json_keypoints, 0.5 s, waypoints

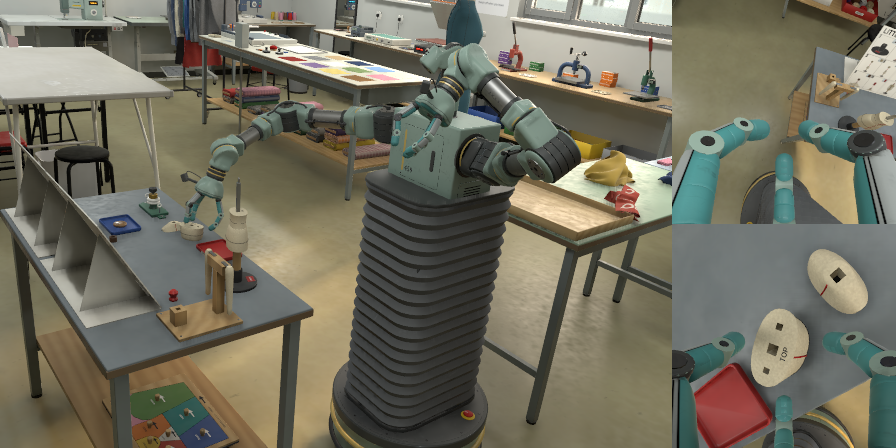R 573 -500 56, 42 3 -91, -85 -33 -40, 81, tips 0 -49 147, 42 24 147, -42 24 146. L 431 268 499, 64 -6 -77, 52 -70 49, 32, tips 0 24 146, 21 -12 146, -21 -12 146. Base. Camera 1411 1282 882, -57 -72 -38, -80 59 8
{"right": {"points": [522.8, -504.2, 164.8, 616.0, -483.2, 76.2, 529.6, -516.8, 35.3], "thumb": [0.0, -48.8, 146.8], "index": [42.0, 24.2, 146.8], "middle": [-42.3, 24.4, 146.3]}, "left": {"points": [354.5, 275.4, 590.9, 444.9, 250.3, 511.8, 417.7, 286.7, 486.2], "thumb": [0.0, 24.1, 146.3], "index": [21.1, -11.7, 146.5], "middle": [-20.9, -11.8, 146.4]}, "base": [0.0, 0.0, 0.000]}

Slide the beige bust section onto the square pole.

{"right": {"points": [533.6, -503.3, 141.1, 627.2, -482.5, 52.9, 540.6, -516.3, 11.6], "thumb": [0.0, -49.4, 146.7], "index": [42.2, 24.4, 146.9], "middle": [-42.9, 24.9, 146.3]}, "left": {"points": [353.4, 275.5, 591.2, 444.0, 250.2, 512.2, 416.7, 286.7, 486.6], "thumb": [0.0, 24.6, 146.4], "index": [20.9, -11.1, 146.8], "middle": [-20.2, -11.4, 146.6]}, "base": [0.0, 0.1, 0.000]}
